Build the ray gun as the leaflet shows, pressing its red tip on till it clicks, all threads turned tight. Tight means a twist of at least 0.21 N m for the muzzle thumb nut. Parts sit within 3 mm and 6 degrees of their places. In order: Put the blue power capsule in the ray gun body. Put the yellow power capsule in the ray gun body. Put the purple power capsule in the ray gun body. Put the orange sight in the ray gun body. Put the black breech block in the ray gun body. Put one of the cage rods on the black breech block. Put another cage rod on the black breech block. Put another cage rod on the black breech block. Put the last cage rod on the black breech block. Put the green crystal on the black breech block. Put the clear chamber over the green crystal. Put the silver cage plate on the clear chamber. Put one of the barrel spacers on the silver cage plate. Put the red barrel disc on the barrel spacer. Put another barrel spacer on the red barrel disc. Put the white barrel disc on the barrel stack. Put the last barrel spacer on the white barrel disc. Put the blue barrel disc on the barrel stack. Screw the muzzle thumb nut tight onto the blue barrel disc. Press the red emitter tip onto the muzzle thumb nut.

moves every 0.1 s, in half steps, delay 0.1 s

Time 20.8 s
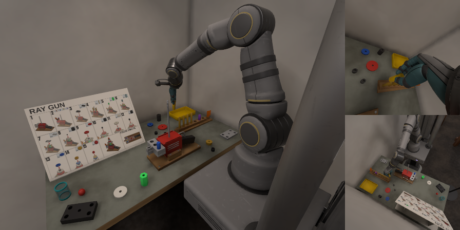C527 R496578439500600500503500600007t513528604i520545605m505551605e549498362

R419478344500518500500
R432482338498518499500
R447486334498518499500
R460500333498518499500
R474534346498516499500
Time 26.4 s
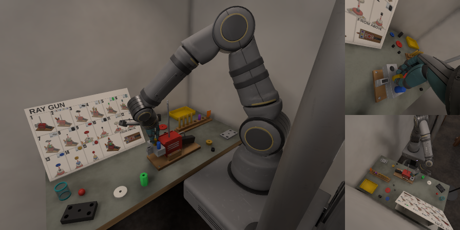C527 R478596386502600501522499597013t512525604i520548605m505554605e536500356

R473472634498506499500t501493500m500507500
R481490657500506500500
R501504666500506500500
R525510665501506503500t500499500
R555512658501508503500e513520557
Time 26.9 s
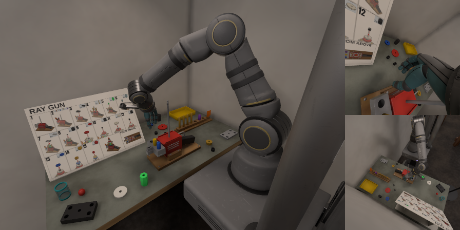C527 R474591409503600500526500597033t512517604i520562605m505562605e534504363

R581514647501508503500
R607514632501508503500
R624514618502508501500
R635512603502508501500
R642512595502508501500
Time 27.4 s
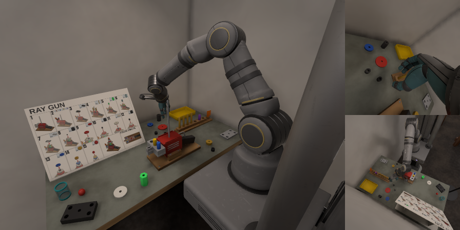C527 R490594438502600500531500595034t512516604i520563605m505562605e538506372

R644512590499506502500
R648512587499506502500
R645512588499508502500e549508527
R642514591502508501500e548516536
R626526593502508501500
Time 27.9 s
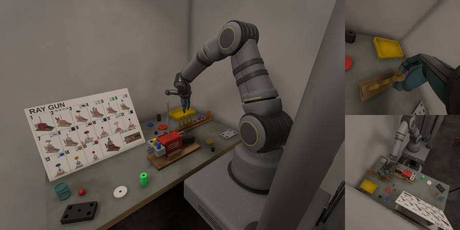C527 R518596456500600499535501594034t512516604i520563605m505562605e547506376

R606538588502506501500
R569552562
R537556535
R512542512
hold
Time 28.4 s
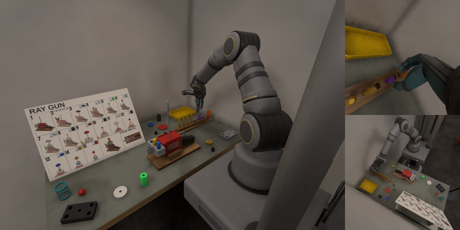C527 R537604471500600500539500592034t512516604i520563605m505562605e553512385

hold
R500502500
hold
hold
R500518500t500505500i500495500m500495500
R501536498
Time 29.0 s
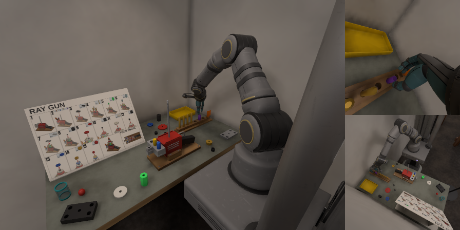C527 R538607471500600500539500592034t512516604i520563605m505562605e552513387

R501544498i500495500m500495500
R501538498t500504500i500495500m500495500
Rt500504500i500495500m500495500
Rt500504500i500495500m500495500
R502502501t500504500i500495500m500495500
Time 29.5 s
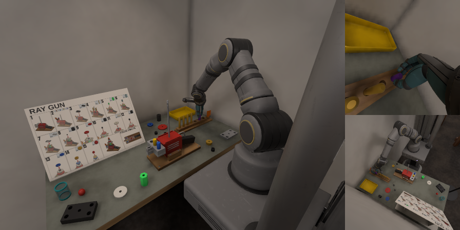C527 R538614471500600500539500592020t513522604i520555605m505555605e550516389

Rt500504500i500495500m500495500
Rt500504500i500495500m500495500
Rt500502500i500495500m500494500
Rt500499500i500494500m500500499
Rt500504499i499498500m500498499
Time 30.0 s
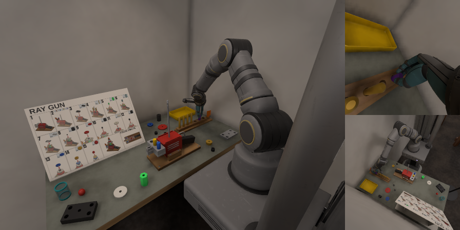C527 R538614471500600500539500592011t513526605i521549606m505549606e550516389

Rt501510497i499498498m500496497
Rt501514496i498498498m500494498
R500500500t501511497i499497498m500495498
Rt501509498
R500488500
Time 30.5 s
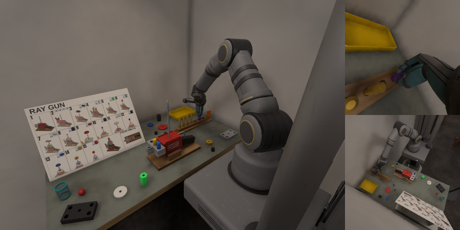C527 R538614471500600500539500592009t513527604i520548605m506549606e550516389

R500468500
R496434498
R491394496
R472366488
R450352479500498500500
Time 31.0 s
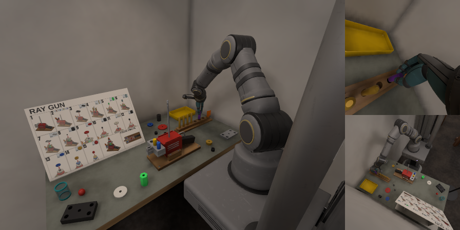C527 R537606471500600500539500592009t513527605i520548605m506549606e552513386

R422364465498496499500
R394386448498494499500t500510497e491466450
R375420432498494499500t500511496i499495498m499494497
R366452417500492500500t500510497i499496499
R363480403500492500500t500508498m499495498
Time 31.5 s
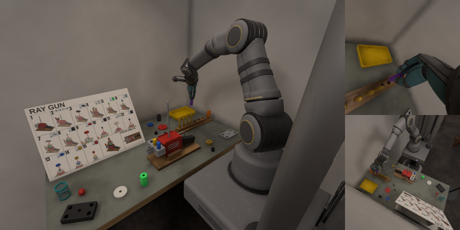C527 R522581463500600500537500593009t513527604i520548605m506549606e551504375

R367500394500492500500
R376512382497492501500
R386516375497492501500
R397518365500490500500
R407518356500492500500
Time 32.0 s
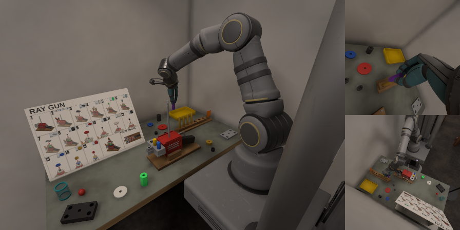C527 R496579442500600500532500595009t513527605i520548605m505549606e544502368

R418518350500492500500
R429520344497492501500e486492466
R443518343498492499500
R454518342498492499500
R465522361500494500500t500510497
